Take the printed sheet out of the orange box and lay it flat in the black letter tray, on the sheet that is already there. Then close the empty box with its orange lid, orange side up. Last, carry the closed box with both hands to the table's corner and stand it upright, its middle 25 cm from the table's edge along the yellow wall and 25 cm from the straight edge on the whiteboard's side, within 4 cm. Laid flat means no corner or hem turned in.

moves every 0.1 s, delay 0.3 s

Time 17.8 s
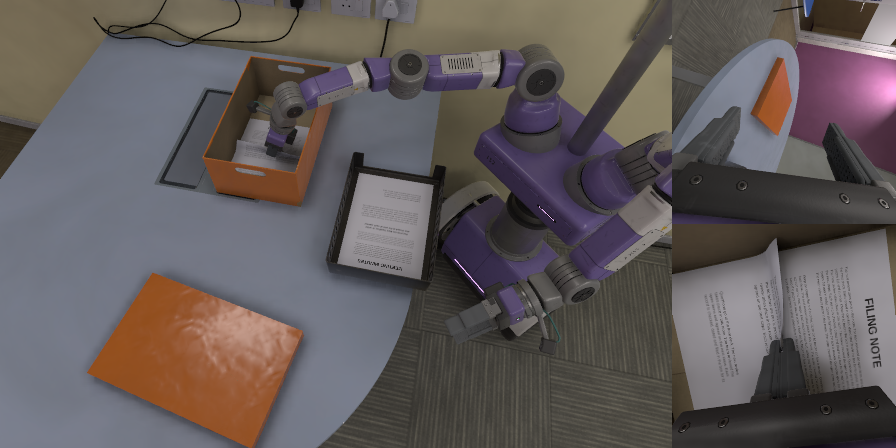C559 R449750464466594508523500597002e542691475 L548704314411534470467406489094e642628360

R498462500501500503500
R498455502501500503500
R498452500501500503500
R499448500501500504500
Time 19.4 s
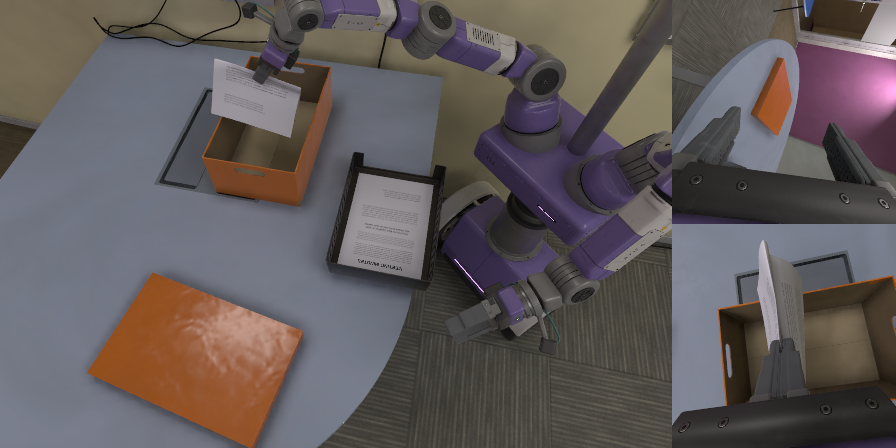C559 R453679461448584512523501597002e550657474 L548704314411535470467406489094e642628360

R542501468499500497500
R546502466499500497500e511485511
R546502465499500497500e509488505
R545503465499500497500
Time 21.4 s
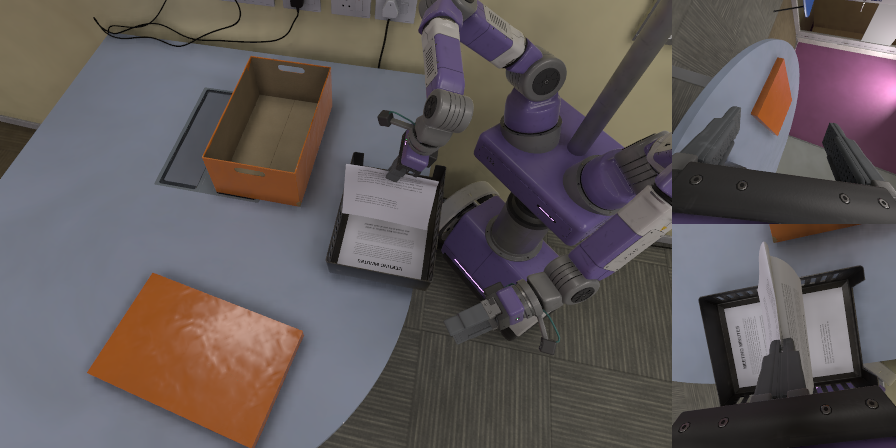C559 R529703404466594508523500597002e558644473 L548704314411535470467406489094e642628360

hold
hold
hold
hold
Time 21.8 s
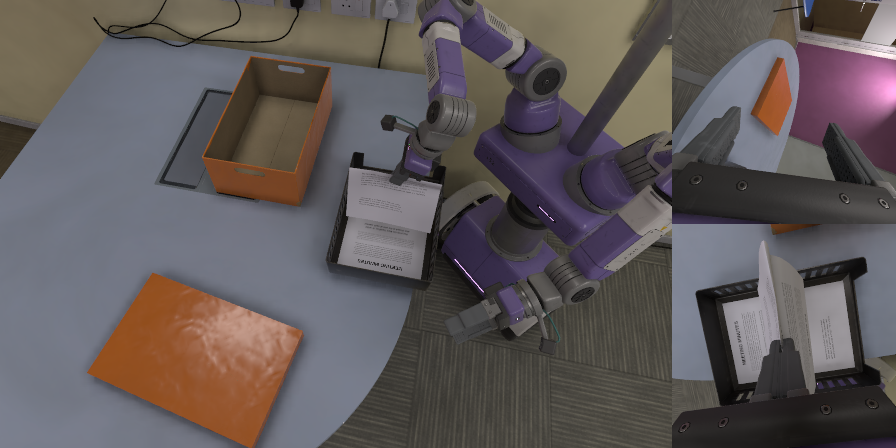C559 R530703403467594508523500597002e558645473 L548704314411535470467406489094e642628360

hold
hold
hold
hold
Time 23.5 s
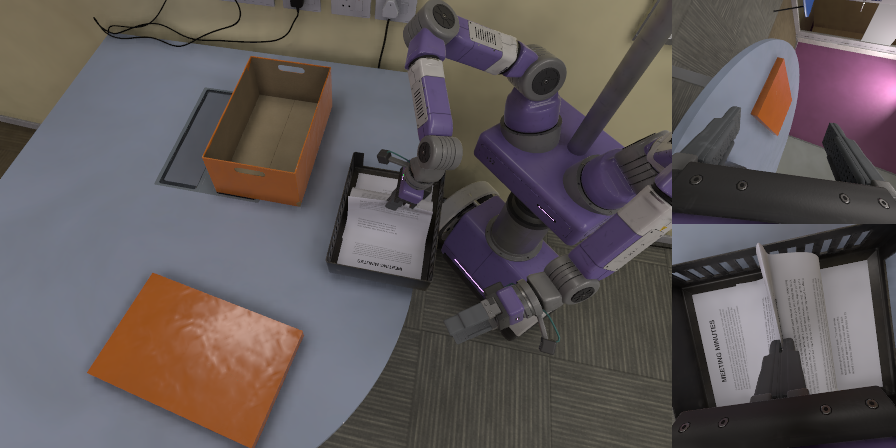C559 R530733403467594508523500597002e549659470 L548704314411535470467406489094e642628360

R500521500
R500517500
R500513500500500500540
R501507500500500500540
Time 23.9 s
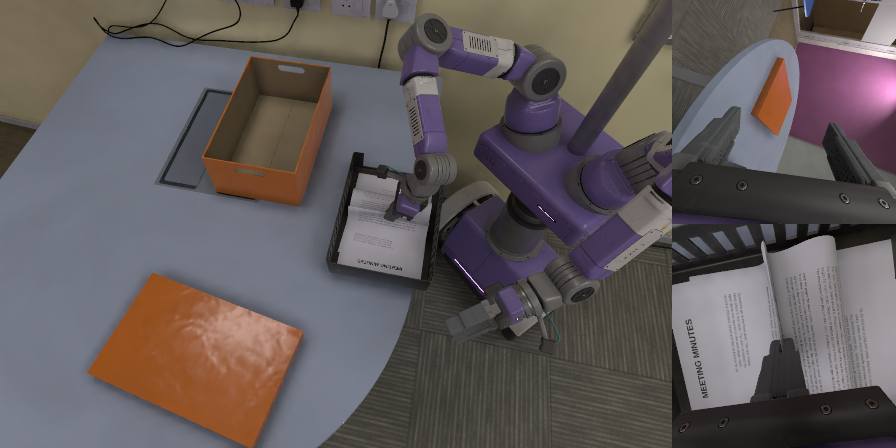C559 R530746403467594508523500597002e547664468 L548704314411535470467406489094e642628360

R500502500500500500540
R500502500500500500540
R500502501500500500540
R500502501500500500540
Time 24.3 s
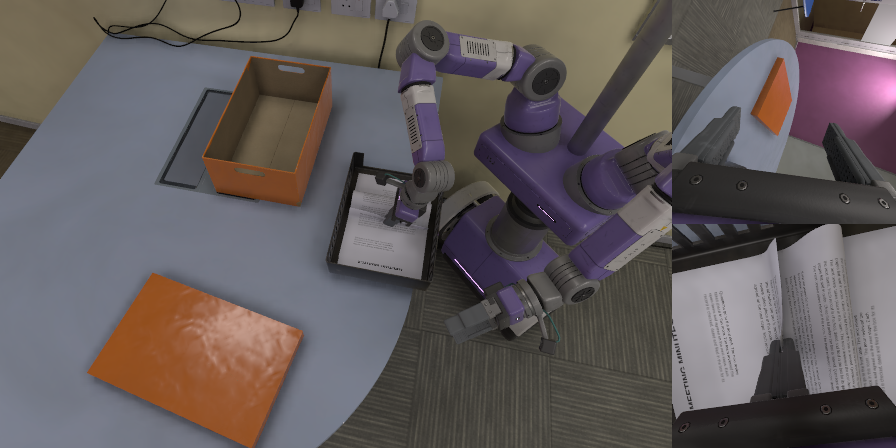C559 R530750403467594508523500597002e547666467 L548704314411534470467406489094e642628360

R499502501500500500540
hold
hold
R500502501
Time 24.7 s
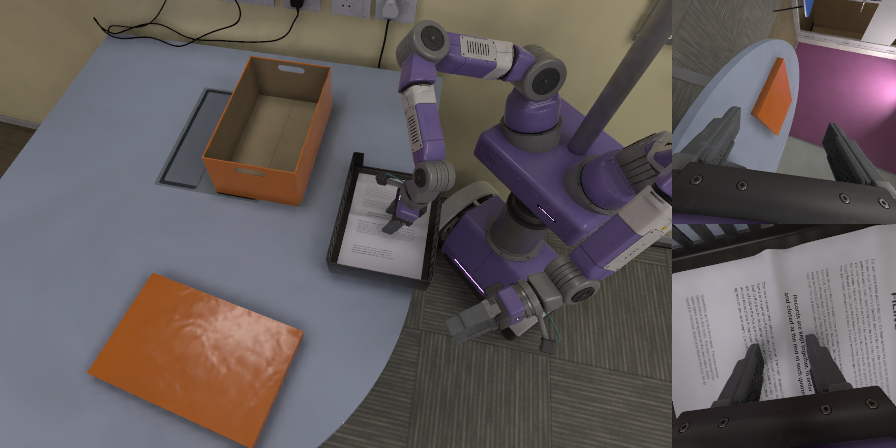C559 R530749403467594508523500597063e547666468 L548704314411534470467406489094e642628360

hold
L500500500
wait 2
R500496501 L494500502500500501500
R500488501e501496504 L487499504
R499474500e504488506 L474498507499500502500
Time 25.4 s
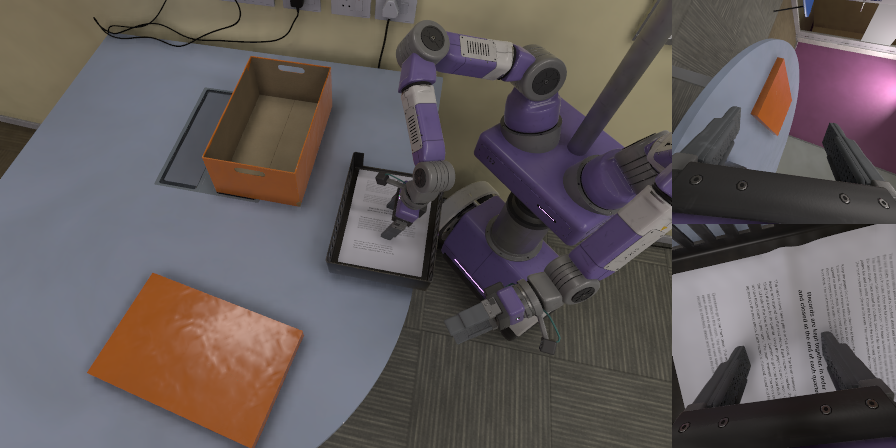C559 R530749403466594508523500597081e547666467 L548704314411534470467406489094e642628360

R500463500e507481507 L464498509499501503500
R500454500e510476507 L455498511499501503500
R500449500e511475507 L451497512499501503500
R500447500e512475506 L450496514499501504500
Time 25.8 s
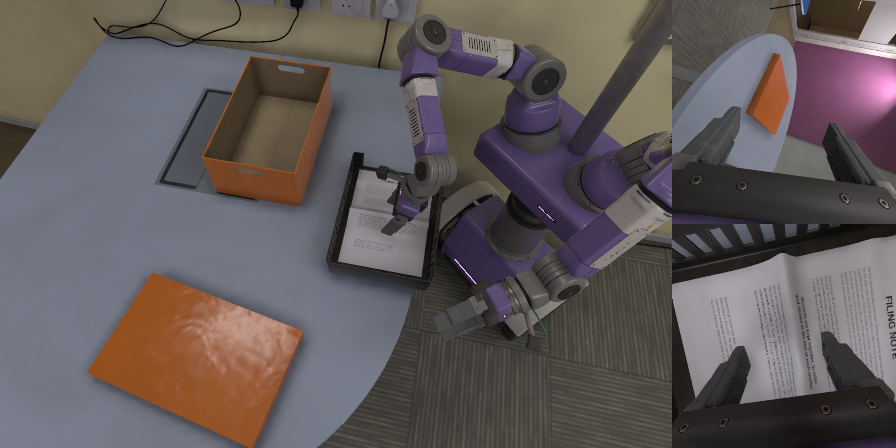C559 R530742403467594508523500597082e548663469 L540703317410532470470405490094e639629361

R500448500e512477505 L450496513499501504500
R500453500e512481503 L449497513499501504500
R500458500e511484502 L449497513498500503500
R500469500 L449497514498500503500
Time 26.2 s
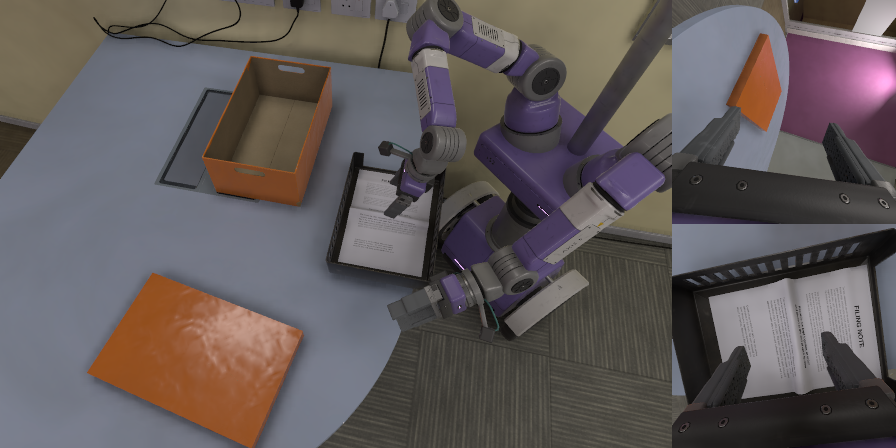C559 R530718403466594508523500597082e554650472 L517702323408527472475404492094e622637364

R500481500 L450496513499501504500
R499492499 L451499511499501504500
L453501508499501503500
L457506503
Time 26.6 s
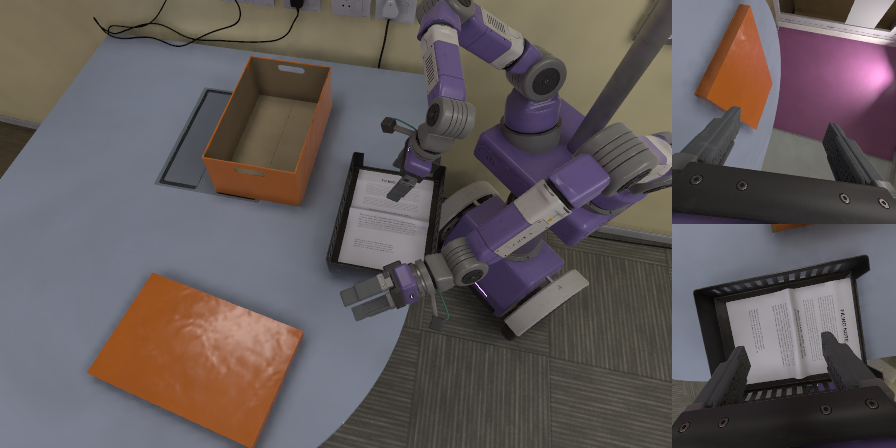C559 R530704403467594508523500597082e557646473 L498701328407522472479402494094e612645368

L464510497500500501500
L475511494
L485508495
R501500501 L494503496
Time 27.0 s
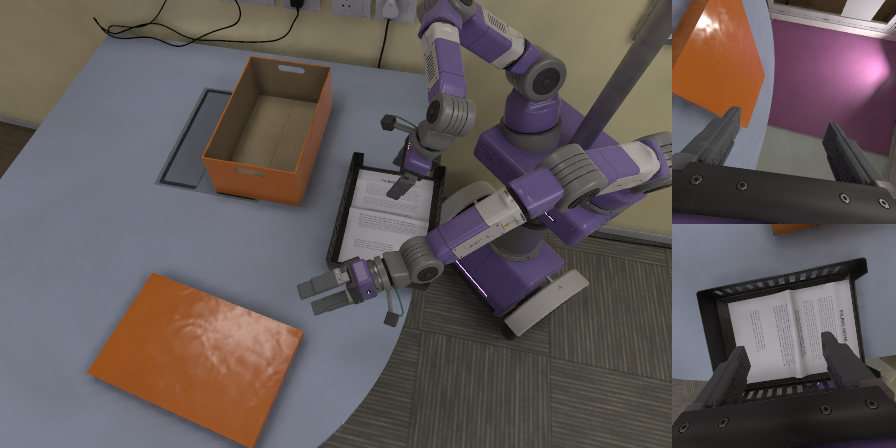C559 R530703403467594508523500597082e557645473 L477703330405519473482402495094e599666370

hold
R500500500 L500500499
hold
hold
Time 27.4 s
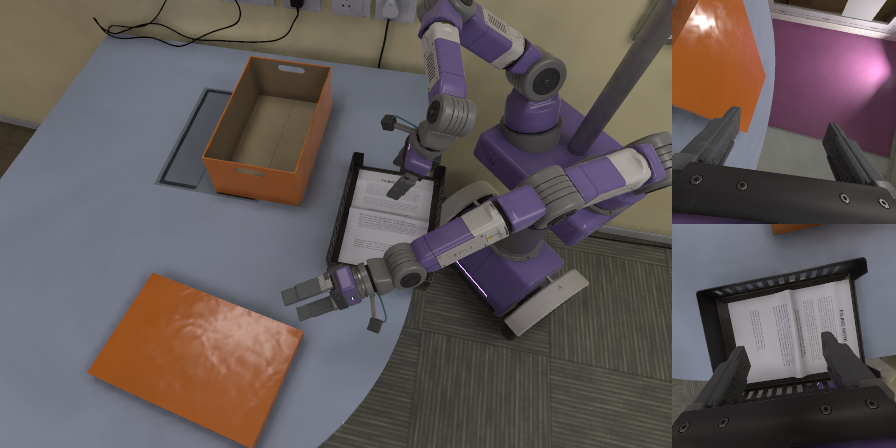C559 R530703403467594508523500597082e557645473 L473705329405518473482402495094e596674370

hold
R500502500 L500502500
R500508500e499508500 L500508500e500508500
R500516500e499517500 L500516500e500516500
R500524500e499522500 L500525500e500523501
R500526500e499523500 L500526500e499524501
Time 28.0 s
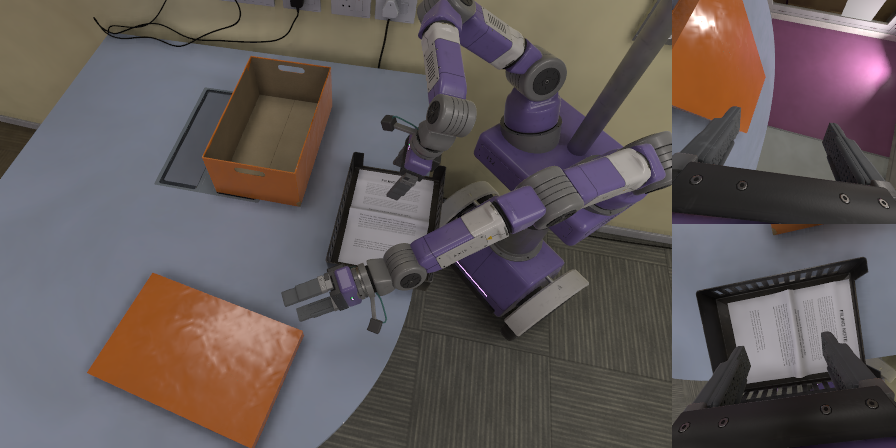C559 R530705403466594508523500597082e557646473 L473706329405518473483402495094e596675369

R500524500e500522500 L500524500e499523500
R500522500e500521500 L500522500e500522500
R500520500e500521500 L500521500e500521500
R500520500e500521501 L500520500e500521500
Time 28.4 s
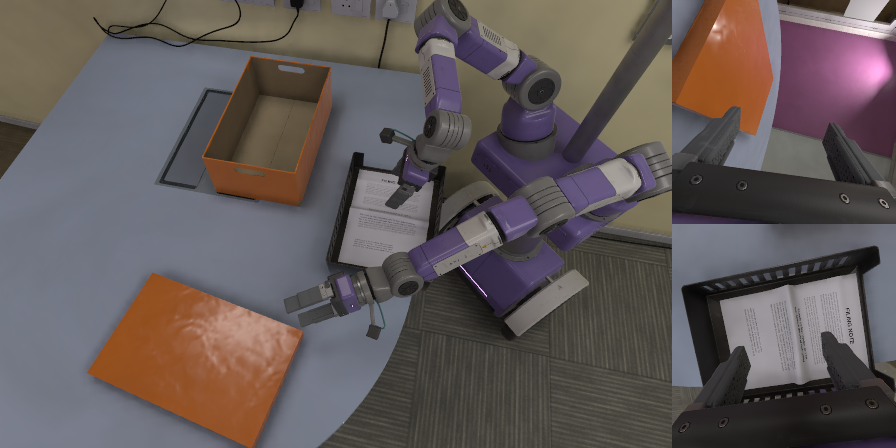C559 R530715403467594508523500597082e557656473 L473716329405518473483402495094e596685370

R500516500e501520500 L500516500e501519500
R500508500e502513500 L500508500e501511500
Le501503500
hold
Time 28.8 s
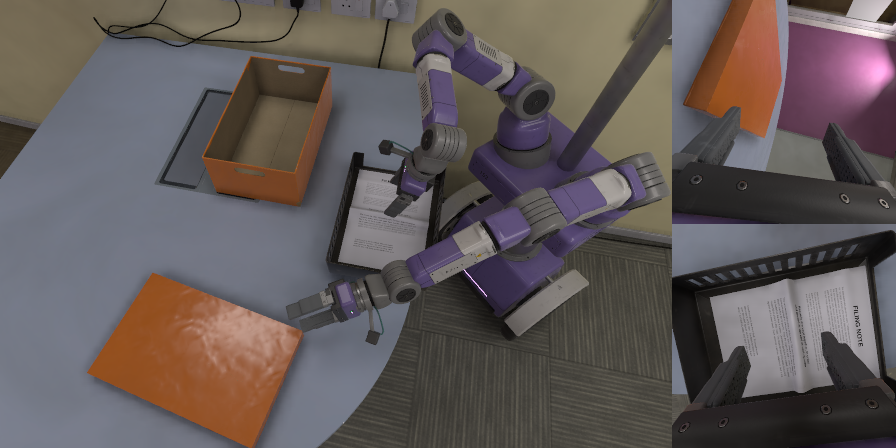C559 R530724403467594508523500597082e557665473 L473725329405518473483402495094e596694370

hold
hold
L495504499
L492508498500499500500
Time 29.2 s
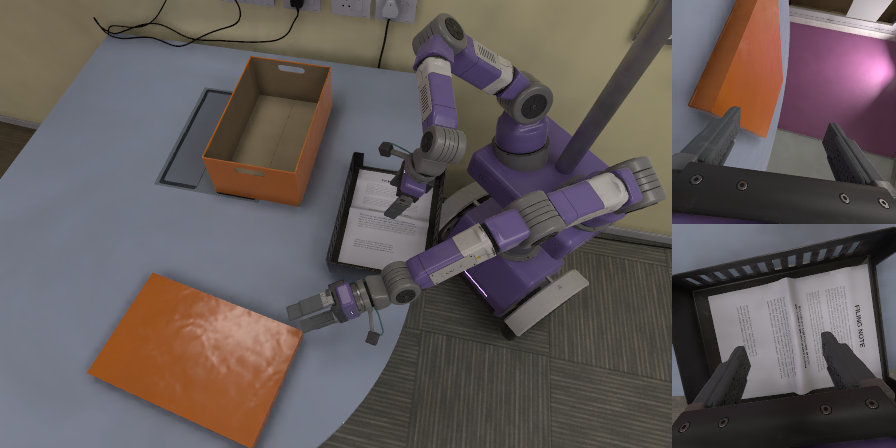C559 R530724403467594508523500597082e557666473 L473725329405518473483402495094e596695370

L491513497
L493513498500499500500
L497512498
L499510500
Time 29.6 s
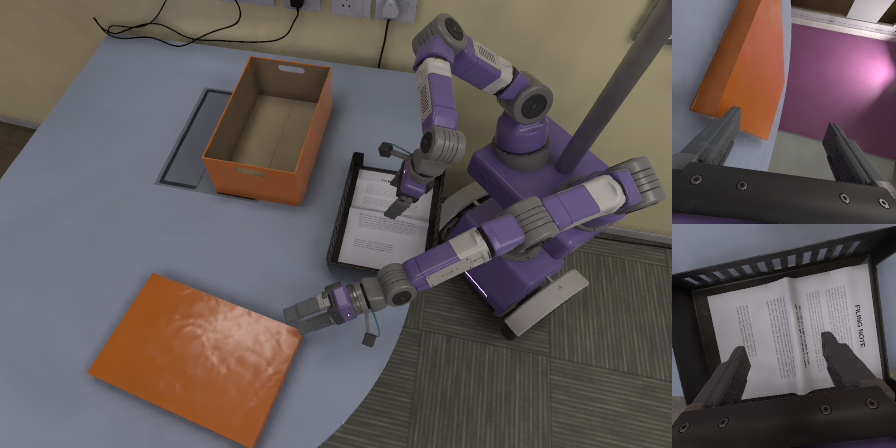C559 R530724403467594508523500597082e557666473 L470728329406518473482402495094e595703370

L501507500500500499500
L503507501501500497500
L507507504501500495500
L513507505502500494500
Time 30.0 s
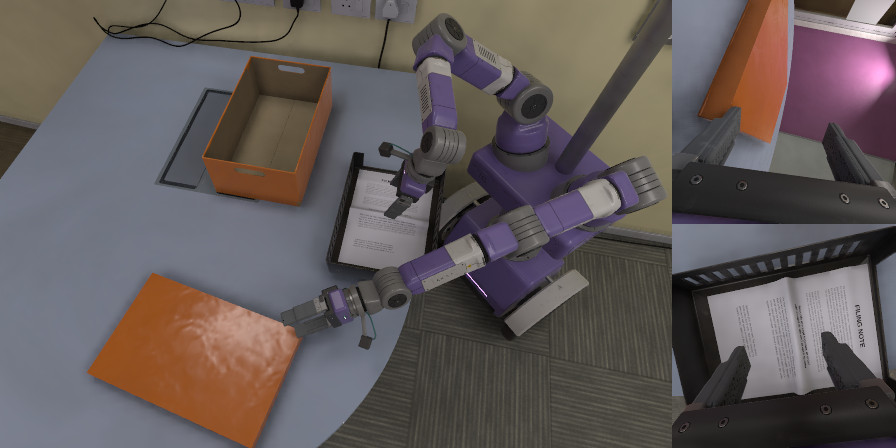C559 R530724403467594508523500597082e557666473 L469731328406518472483402495093e594708370

L519507505502500493500
L523507505502500493500
L526507506502499492500
L528507507503499492500
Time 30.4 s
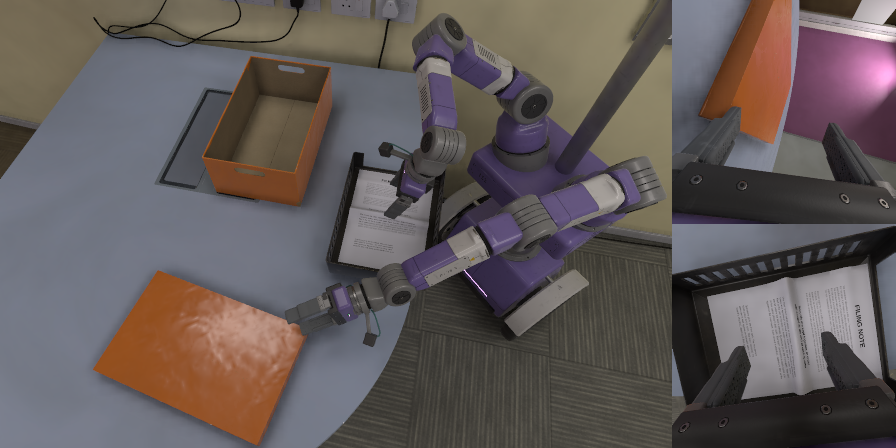C559 R530724403467594508523500597082e557666473 L474731330407523473478403494093e596695371

L529507508503500493500
L529507508502500493500
L529507508502500493500
L529507508502500493500
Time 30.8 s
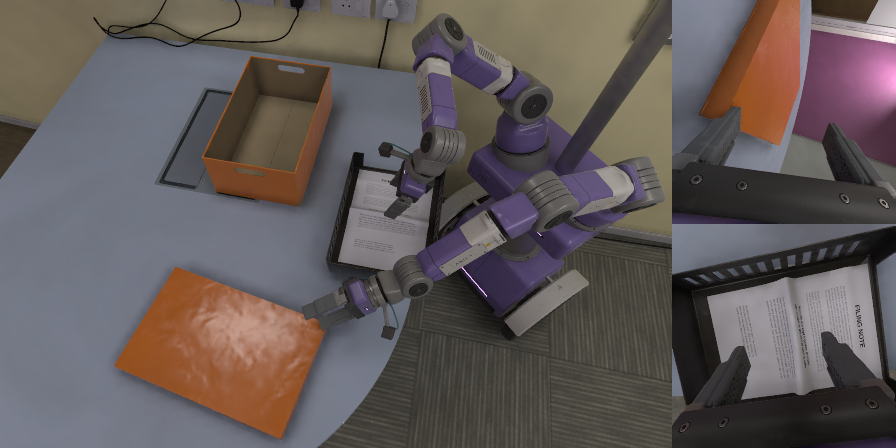C559 R530724403467594508523500597082e557666473 L485731333409531473470405491093e600680373

L529507508502500493500
L528507508502500493500
L528507508502499494500
L527507507502499495500
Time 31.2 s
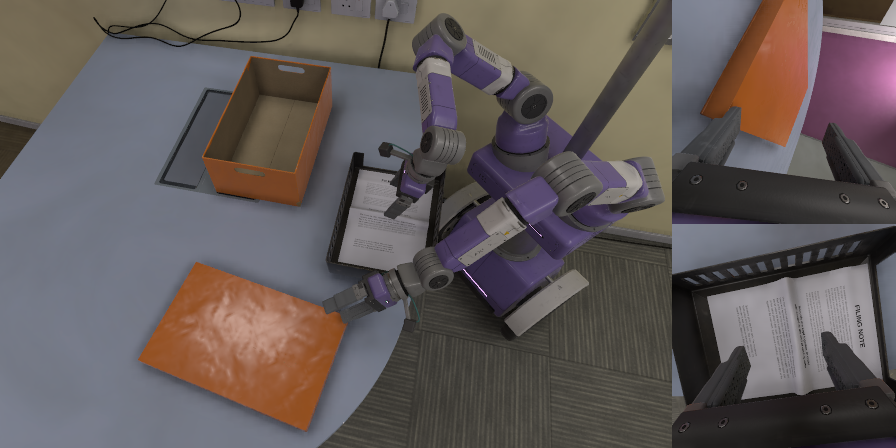C559 R530724403467594508523500597082e557666473 L496732336411538474464407489093e606669375

L522507506502500495500
L518507504501500495500
L513507503
L510506502
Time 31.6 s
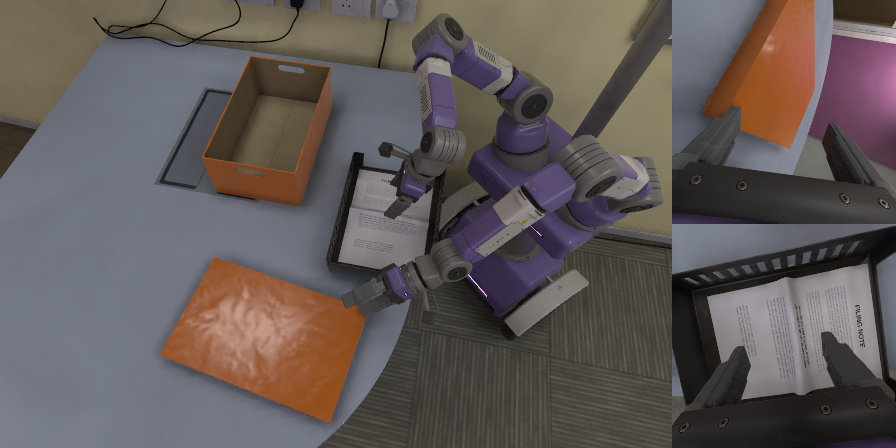C559 R530724403467594508523500597082e557666473 L505732339413542474459409487093e610662377

L506503501
L504499500
L502492499501500498500
L501486499
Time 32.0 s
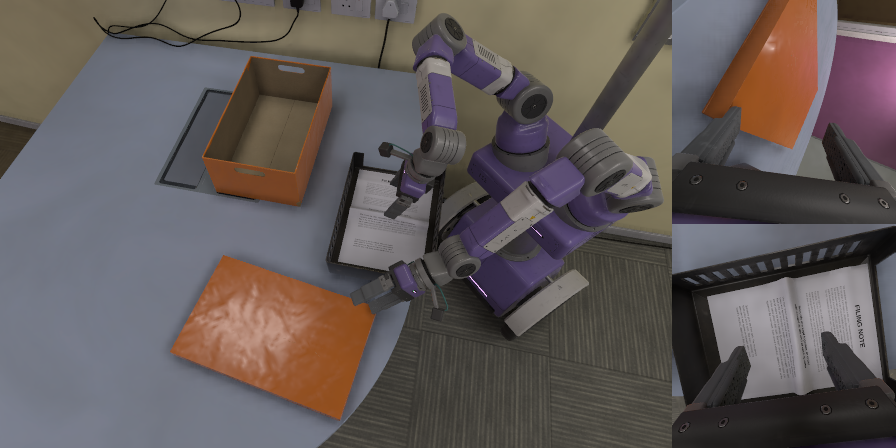C559 R530724403467594508523500597082e557666473 L509732340414545474457411487093e613659378

L500485500
L500490501
L500495500
hold
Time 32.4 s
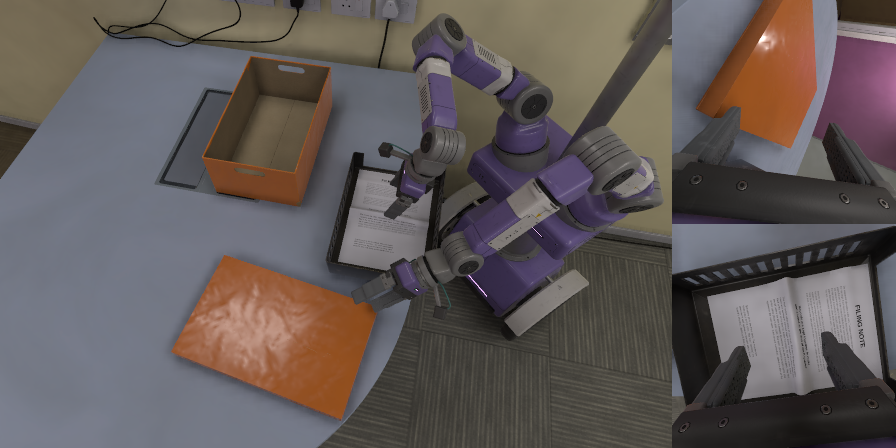C559 R530724403467594508523500597082e557666473 L510728340415546475456411486094e615657377

hold
L500499500
R500496500e500496500 L500495500e501495498
R500488500e500488500 L500488500e501488498
R500479500e500481500 L500480499e501481499
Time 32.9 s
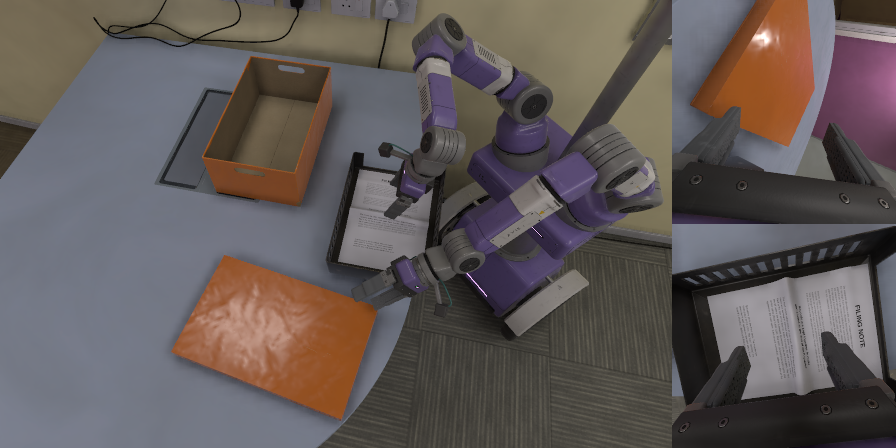C559 R530724403467594508523500597082e557666473 L510726340415546475456411486094e617656377

R500474500e501477500 L500474500e502477500
R500474500e501477500 L500474500e502477500
R500478500e501478500 L500477501e501478501
R500480500e500479500 L500480500e500479500
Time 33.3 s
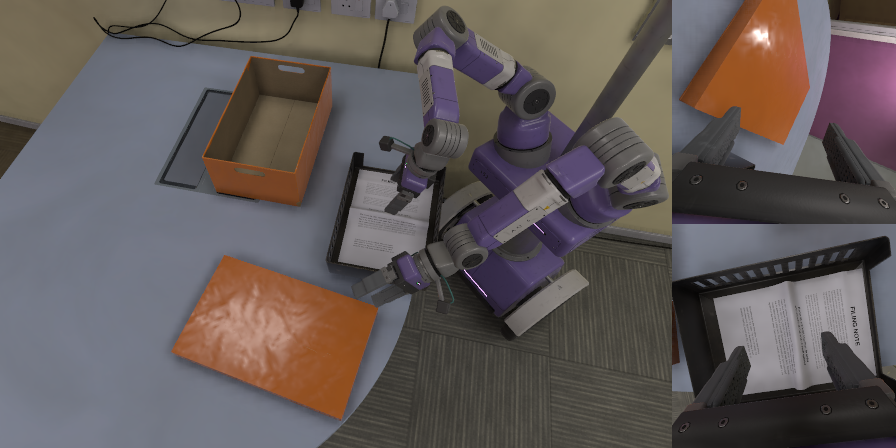C559 R530717403467594508523500597082e557661473 L510720340415546475456411487094e617651377

R500480500e500479500 L500480500e499479500
R500483500e499480500 L500484500e498481500
R499491500e498487500 L500491500e497487500
Le498495500
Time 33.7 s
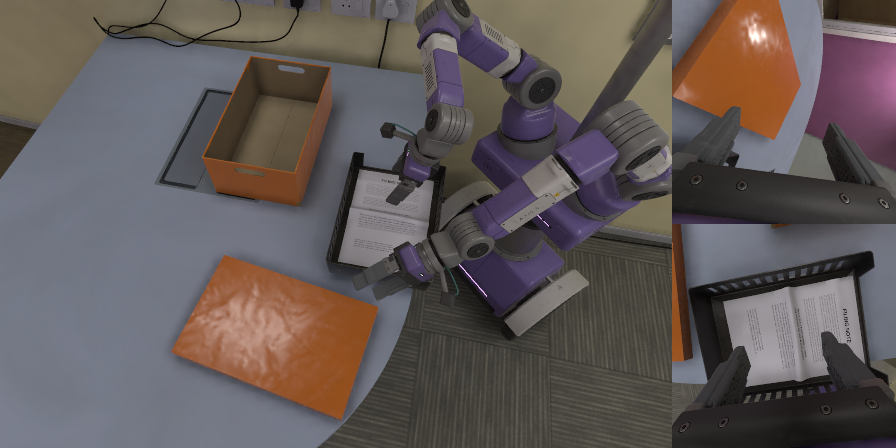C559 R530708403467594508523500597082e558652473 L510710340415546475456411487094e618642377

R500501500
hold
hold
R498500495502493503500 L497500495500500501497
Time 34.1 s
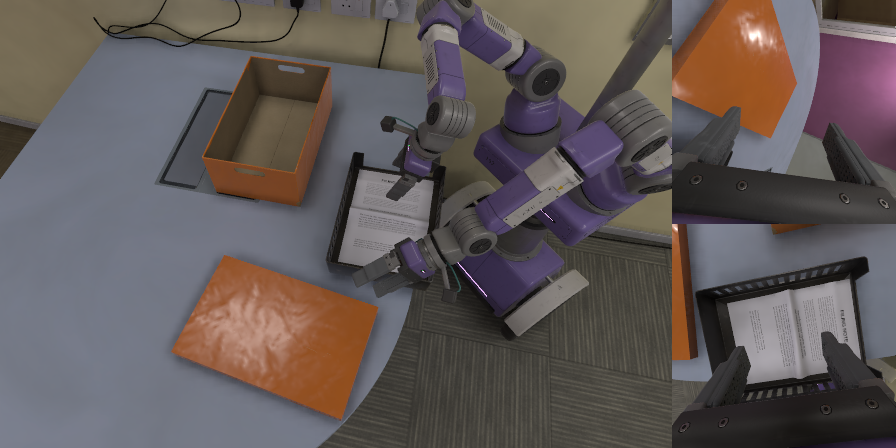C559 R530705403467594508523500597082e557646473 L510707340415547475455411486094e617636377

R494502488504486506500 L494502488499500501493
R492503482506481508500 L489505477499500502500
R491503480506478510500 L484507467499500504490
R491503479507476511500 L480509459499501505500
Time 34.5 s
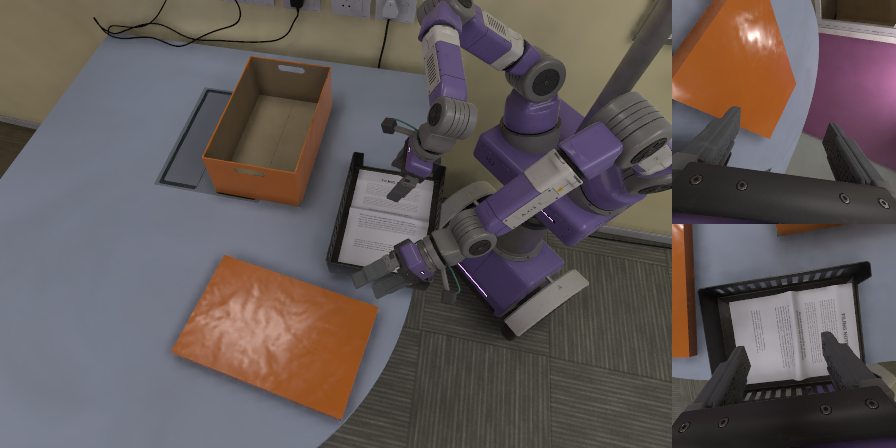C559 R529705401462592507514498599082e557646471 L509707338415546474456411487092e616638375

R492503478507475510500 L478509455498501506494
R492503478507475510500 L477508454498501507500
R491503479506477510497e497506494 L478508457498501506496
R493503483505482509500e497506496 L485508465499500505500
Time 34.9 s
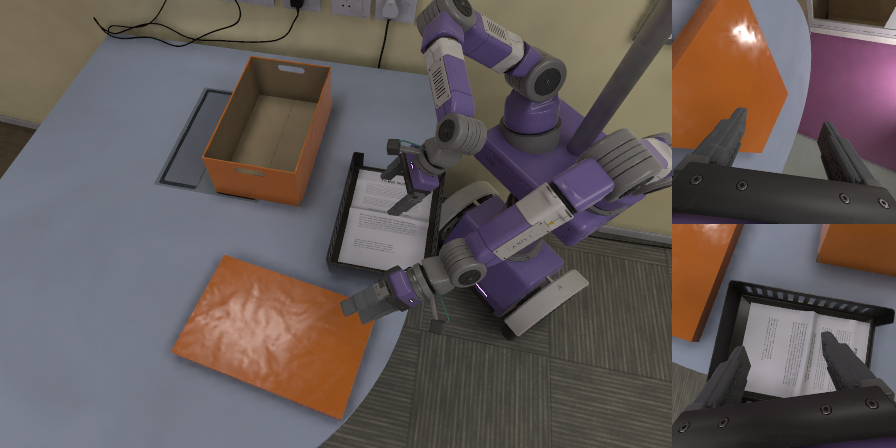C559 R525706393449586502485489598082e557647467 L501710324412541474461409488076e613646366

R496502487504486506500e498504497 L490508476499500503500
R497501490503488505500 L491506485499501503500
R496501491502489505500 L491506487
R496502487503487506500 L495514485499500502500
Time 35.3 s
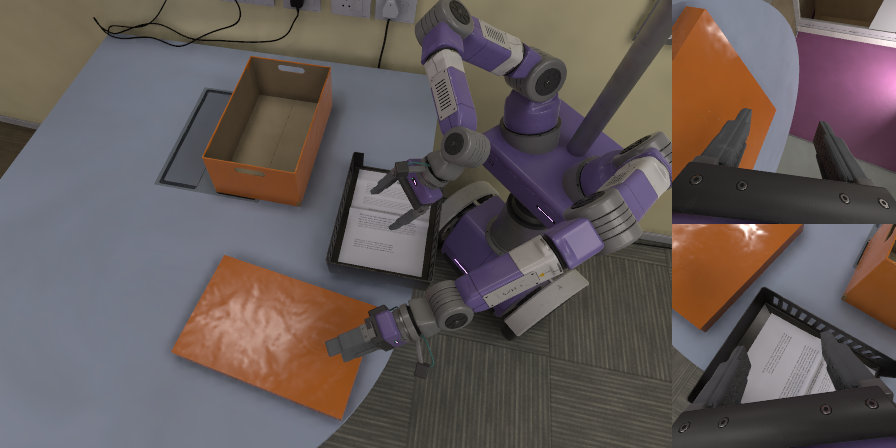C559 R522707385439579491456476587079e556650464 L493714307409533474468406491072e612670349

R494503482506481508500 L499524488
R493503478507477510500 L500528494500500501500
R493503478507476510500 L499522499
R494503478506476510500 L499513500
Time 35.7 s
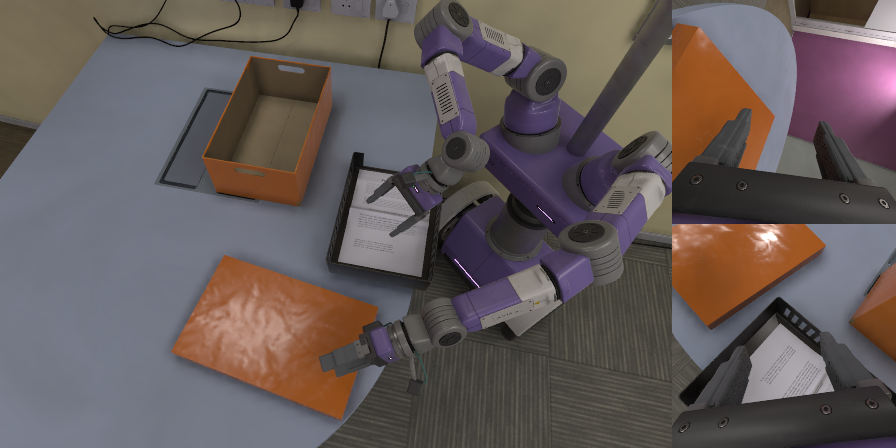C559 R520708380435574484444468577079e555650463 L491719302408531474470405492072e613682344

R494503477506476511500
R494504477507476511500e494510500
R494504477507475510500
R494504478506475510497
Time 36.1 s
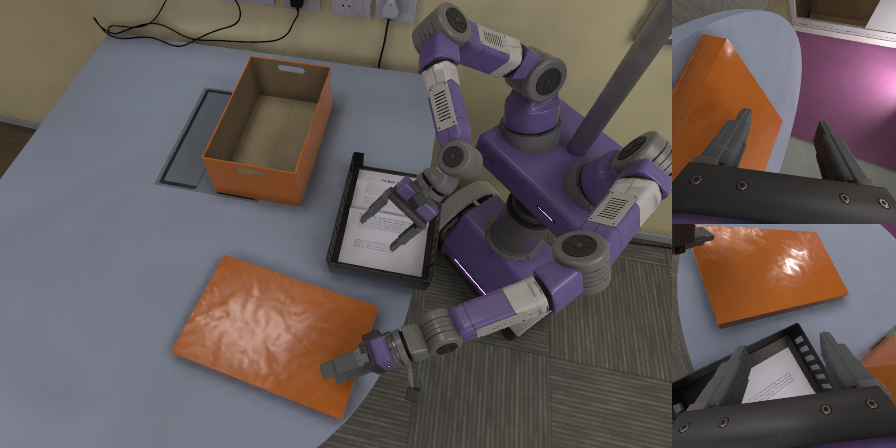C559 R517710369433566466427449545079e554653462 L491727302408530474471405492072e612692344

R495504478506476511500
R496504477507476511500
R496504477507476510500
R496504478507475510500
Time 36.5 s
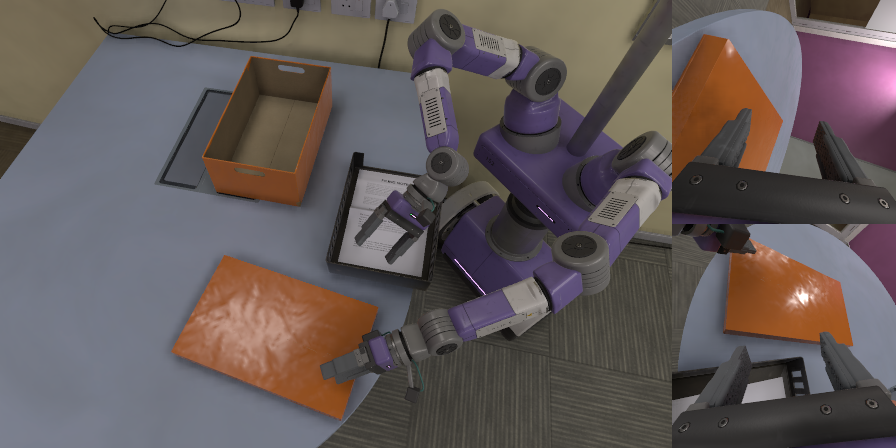C559 R515712359439560449425435512075e552657462 L491727302408530474471405492072e612692344

R496504478507475511500
R496504478506475511500
R496505479507476510500e498510490
R496505480507477510500e498513488
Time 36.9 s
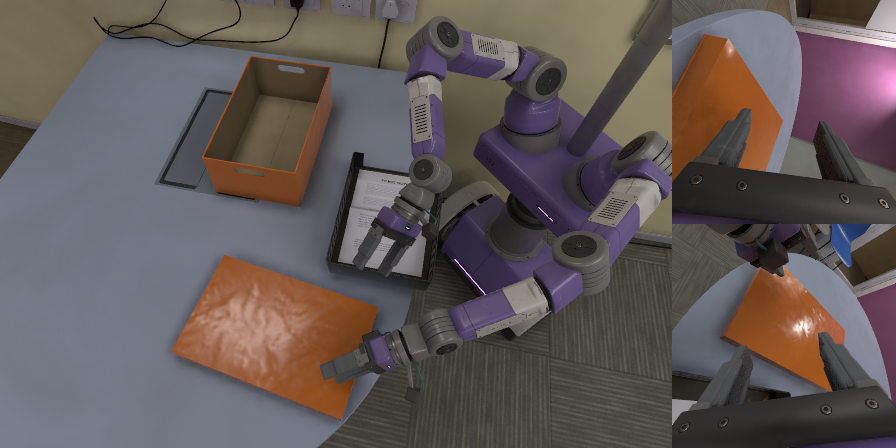C559 R513713351449559437436426483076e552658460 L490727302408530474471405492072e612692344

R497504480506477510500
R497505482506478510500
R497509483506480509500
R497516484505483508497
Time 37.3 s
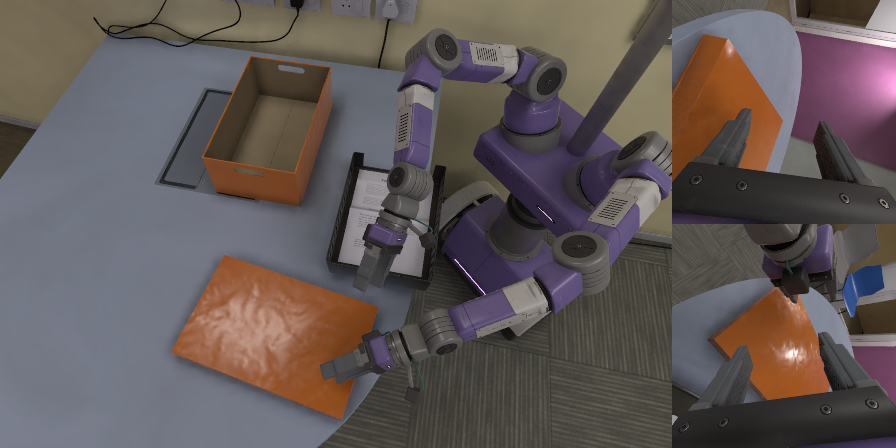C559 R511716341467559427461420454076e551665454 L491727301408530474471405492072e612692344

R498525487503489505497
R498529490501494503497
R499524494
R499516497
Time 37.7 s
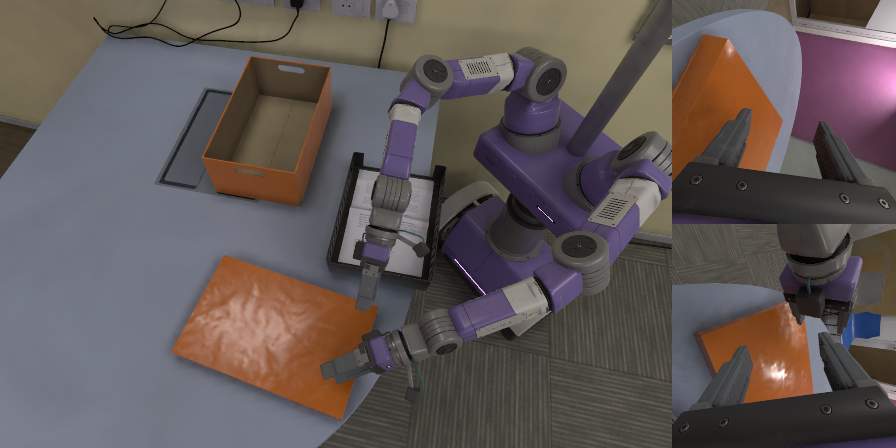C559 R510722334478562424482421441073e548678449 L490727301408530474471405492072e612692344

R500507499
hold
R500500500
hold
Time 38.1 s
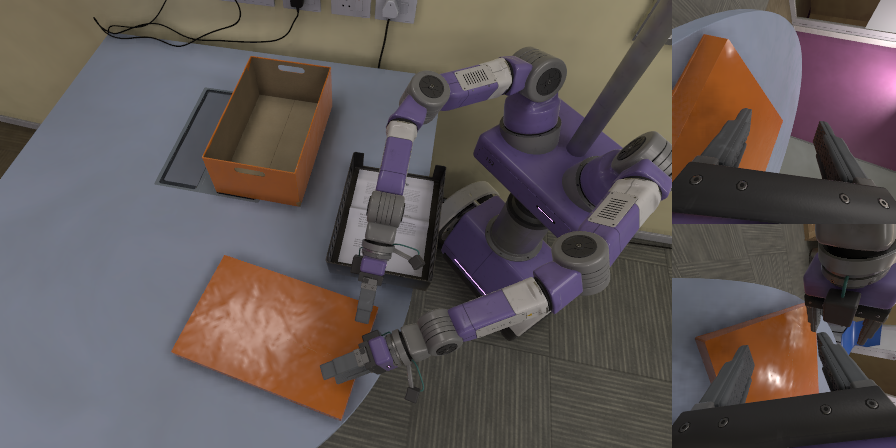C559 R509730332479561424484421441073e548683447 L490727301408530474471405492072e612692344

R500501500 L500502500
R500505500 L500506500
R500509500 L500511500
R499512500 L500515500
R500513500 L500516500
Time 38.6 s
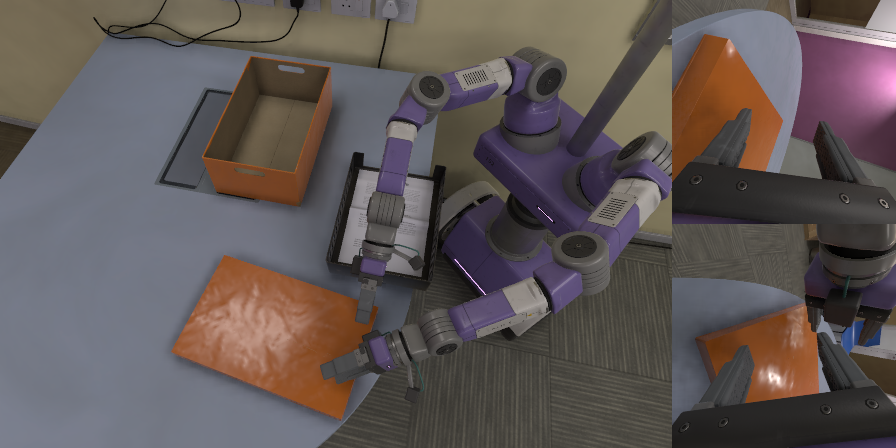C559 R510730332479561424484421441073e548684446 L490728302408530474471405492072e612693344

R500513500 L499514500
R500510500 L499511500
R498506500 L500506500
R496506501501502499500 L501506499
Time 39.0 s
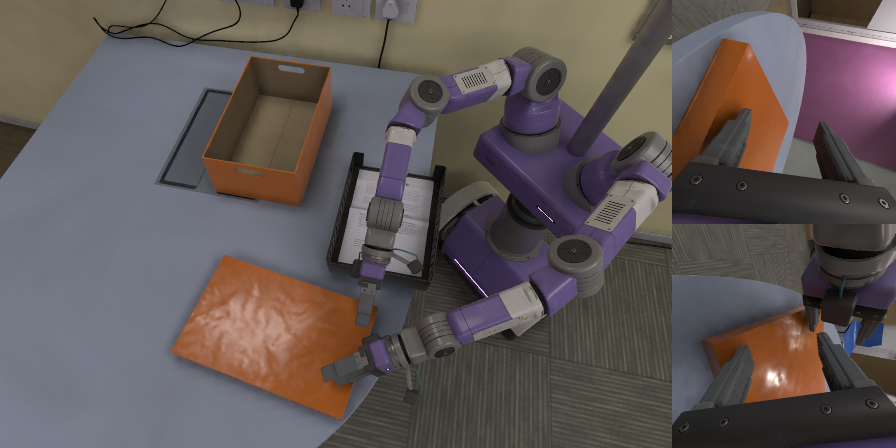C559 R509735332479561424484421441073e548686446 L491733302408530474471405492072e612697344

R493505502502503499500 L502506499501500498500
R489505503503504500500 L503505498501500497500
R484506505503506500500 L504506498501501496500
R482506505503508500500 L505506498501501495500
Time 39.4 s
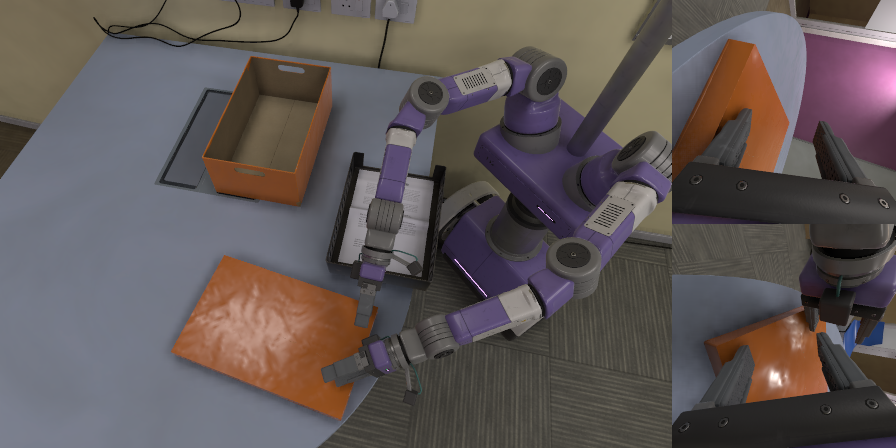C559 R509736332478561424483421441072e548687446 L490734302408529474472404492071e612700344

R480506507503508500500 L506506498501501495500
R481506507503508500500 L507506500501501495500
R481506508503508500500 L508506502501501495500
R481506508504508500500 L508506503501501495500
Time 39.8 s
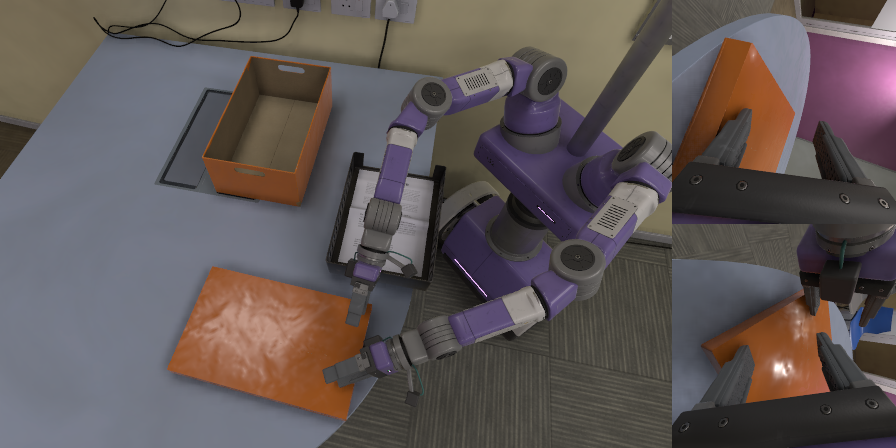C559 R504736334473564428477423440072e549686444 L492734301409533475468406492071e613700343

R480506508503508500500 L508506504501502495500
R481506508503508500500 L509506506501502495500
R482506508503508500500 L510506507501502495500
R482506509504507499500 L509506509501502495500
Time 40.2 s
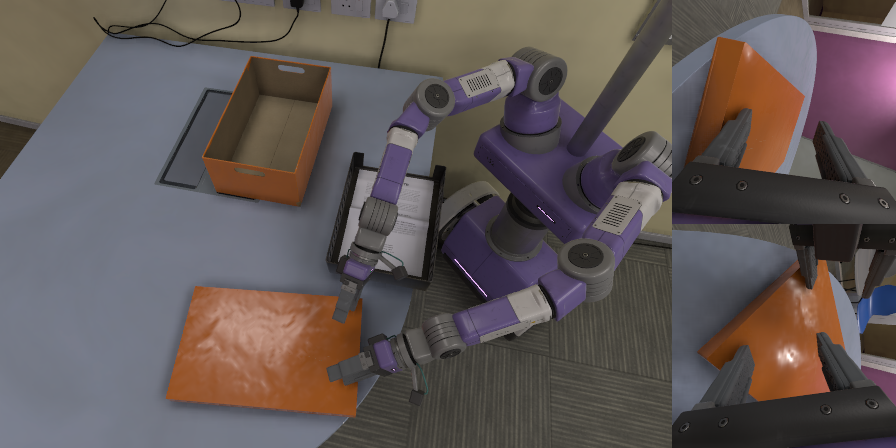C559 R497736337466567434468426441072e550685441 L495734303410537478464407491071e616695340

R482506508503507499500 L509506510501502495500
R482506508503508500500 L510506512501502495500
R483506508503508500500 L511507513501502495500
R484506508503507499500 L511507515501503495500
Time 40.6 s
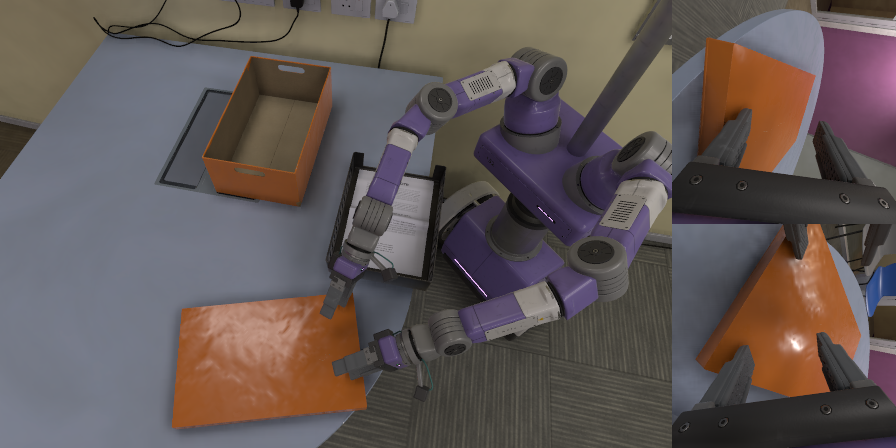C559 R491737340461570440461429442072e552685438 L498734306411541480460409491071e618687339

R484506508502507499500 L511507516501503495500
R485505507501507500500 L511507517501503495500
R485505507501506502500 L511507518501503495500
R486505506500506502500 L511507518502503495500
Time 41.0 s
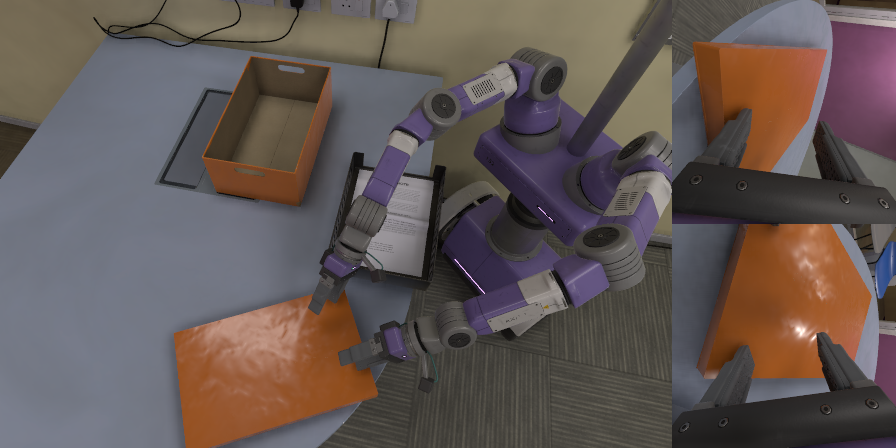C559 R486737342458573446454431444072e553686436 L501735311412545483456410492071e618680340

R488505505499505502500 L509507516501503495500
R491505503499504502500 L507507513501503496500
R493505503 L505506510
R495505501 L505506507
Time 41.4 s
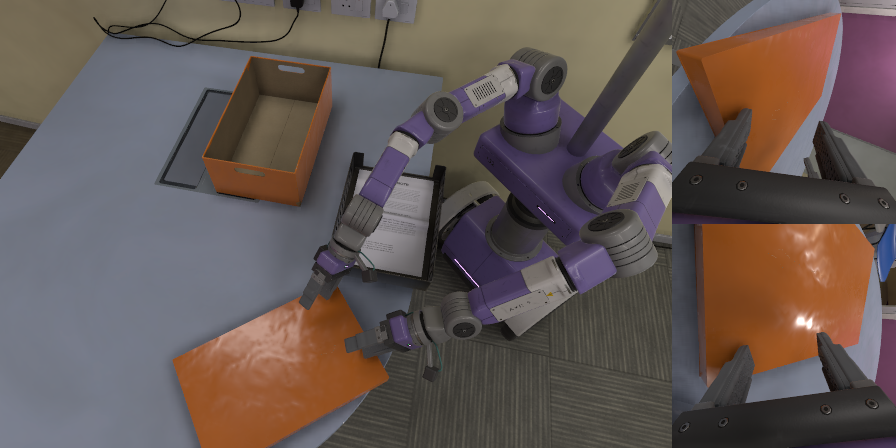C559 R482737345453572449450431448072e554687434 L505735317414549488452413494071e618670343

L503506505
hold
hold
R497504500500501501500 L502506503501501498500
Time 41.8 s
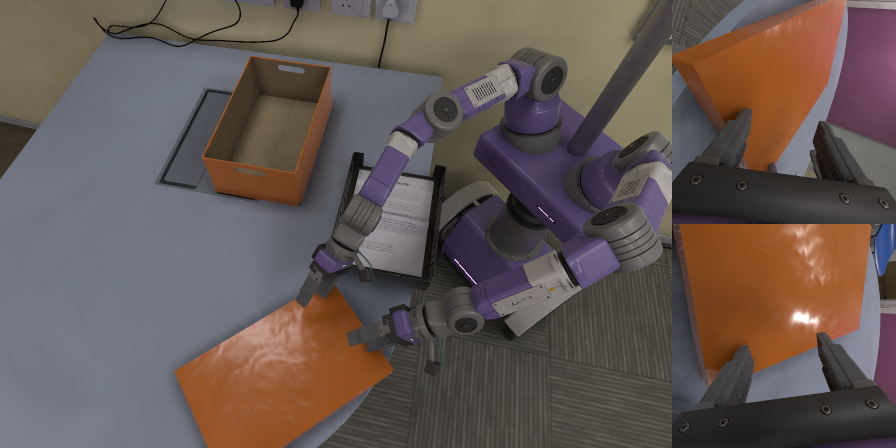C559 R480737346451572450450430449072e554687434 L506735320414550489451413494071e618668344

R496504501 L503506505
R494504501499502501500 L505506508501501497500
R493504502499503501500 L505506512501502497500
R493505502499503502500 L506507515501503496500
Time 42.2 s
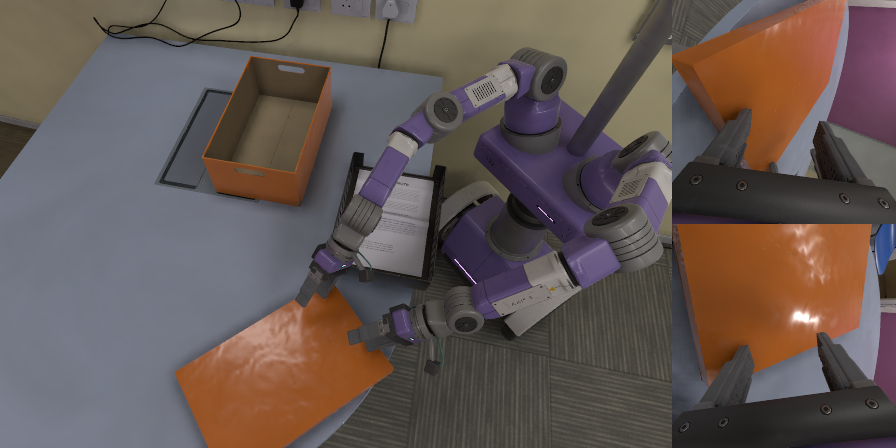C559 R480737346451571450449430449072e554687434 L506735320414550490450413495071e619668343

R492504502499504502500 L508507518501504496500
R491504503499504502500 L508507521501504496500
R492505502499504502500 L508507522501504496500
R493505501499504502500 L507507521502504496500
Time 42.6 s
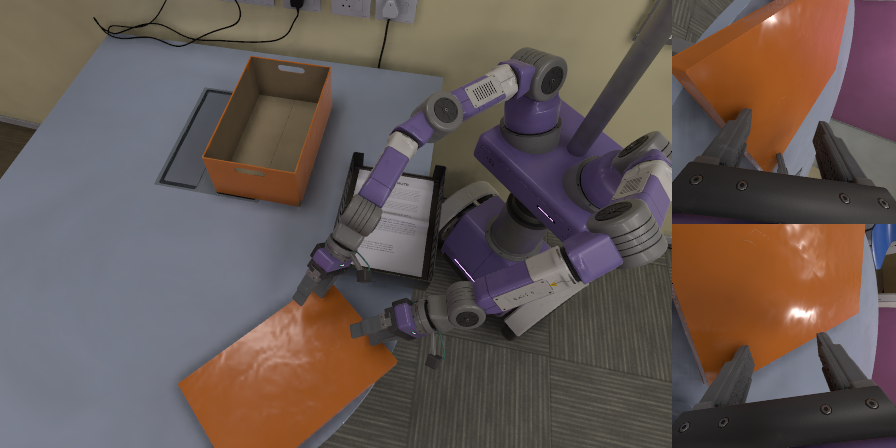C559 R478737347448570451448429453072e554687434 L508735325415552493448415497071e619664344

R494504500499504502500 L507507521502504496500
R495504500499503502500 L507507521501504496500
R496504500499503502500 L507507523501505496500
R497504499498503502500 L507507523501505496500
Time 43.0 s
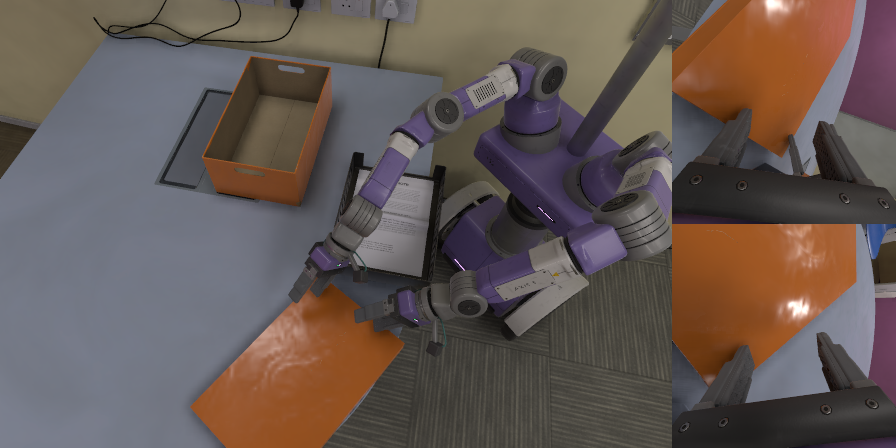C559 R476737348444568453448427456072e554687434 L511735332417555497445417499071e620661346

R498505497498503501500 L507507521501504496500
R499505496499503501500 L506507523501504496500
R500505496499503502500 L506507522501504496500
R501505496499502502500 L505507519501504497500
